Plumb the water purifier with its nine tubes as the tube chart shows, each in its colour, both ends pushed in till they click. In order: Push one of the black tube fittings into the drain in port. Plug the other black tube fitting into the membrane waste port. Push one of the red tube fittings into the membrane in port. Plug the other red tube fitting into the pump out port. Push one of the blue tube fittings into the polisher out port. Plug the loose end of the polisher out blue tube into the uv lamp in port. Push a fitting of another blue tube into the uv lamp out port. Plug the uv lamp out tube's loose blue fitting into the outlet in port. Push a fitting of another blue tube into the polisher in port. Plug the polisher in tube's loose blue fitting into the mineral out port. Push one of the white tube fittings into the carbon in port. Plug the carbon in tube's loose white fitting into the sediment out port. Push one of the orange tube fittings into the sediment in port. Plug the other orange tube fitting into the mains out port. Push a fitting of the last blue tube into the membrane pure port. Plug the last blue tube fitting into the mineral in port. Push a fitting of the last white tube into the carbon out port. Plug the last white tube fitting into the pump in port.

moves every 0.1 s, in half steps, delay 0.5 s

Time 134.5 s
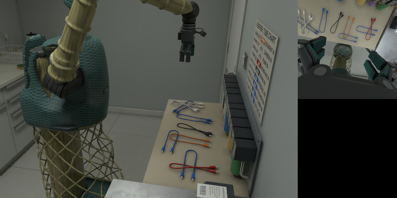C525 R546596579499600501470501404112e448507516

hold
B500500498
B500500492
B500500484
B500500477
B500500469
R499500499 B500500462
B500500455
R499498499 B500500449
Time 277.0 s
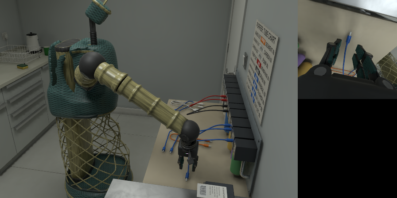C525 R543698498509594532404499528044e439587523

R500498503
hold
hold
R499502499
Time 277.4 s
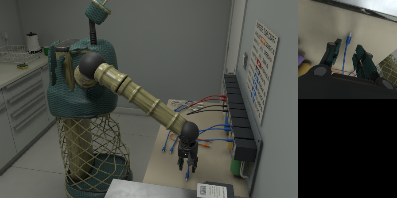C525 R543698498509594532404500528044e439587523

hold
hold
R501518507499500501484
R504536513499502501500
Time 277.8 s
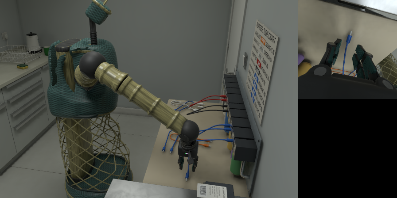C525 R543698499509595531404500528044e439588523

R505538514
R506530511
R503524511
R503522509
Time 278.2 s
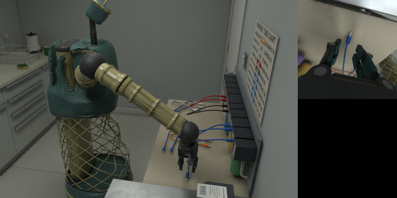C525 R543700499509595531404500528040e440588523

R501520507e504512496
R500518506e501510496
R500510503e501506499
Re500502500
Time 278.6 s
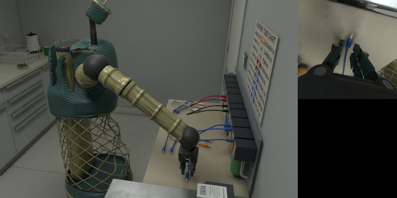C525 R544708501509595531404499529028e443591523

hold
R500496503497500500472
R500498503
hold
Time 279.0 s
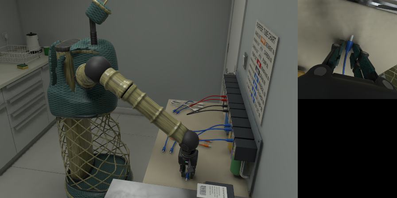C525 R544712502509595531404500529028e444593522

hold
hold
hold
hold
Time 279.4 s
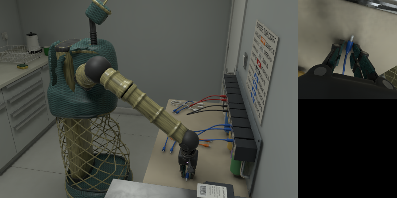C525 R544712502509595530404500529023e444592523

hold
R500474503
R501448501500496500500
R504426499496476501500e500474511
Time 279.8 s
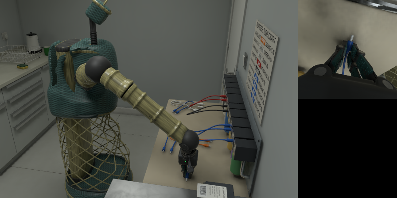C525 R544712502509595530404500529013e444592523

R510420496489454503500e510474516
R513418496486444503500e517472520
R513416496486444503500e515472521
R513412496486444500500
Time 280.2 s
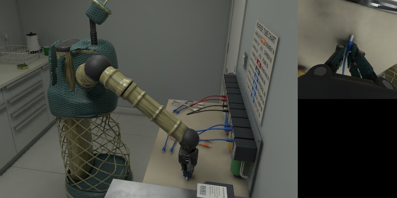C525 R545708502509595530404500529012e444591523

R513416493487442498500
R514418492487442496500
R513420490487444496500e491476511
R513420490489444494500
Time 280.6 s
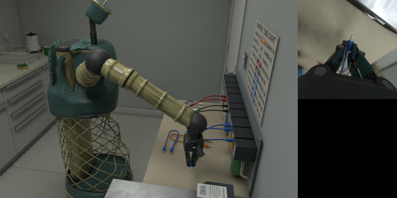C525 R547691500499597524400500495012e444585526

R517418492490444493500
R526426489490444490500
R536440485490444490500
R550456477492444489500e523512500
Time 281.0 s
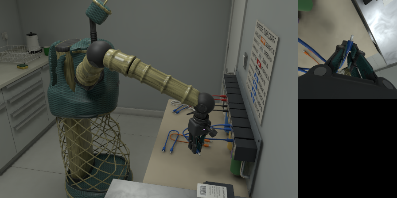C525 R550673499494599512412500453012e445578530

R563472472493444490500e534526498
R561496474496452490500
R554518478497464491500
R541538485497480494500
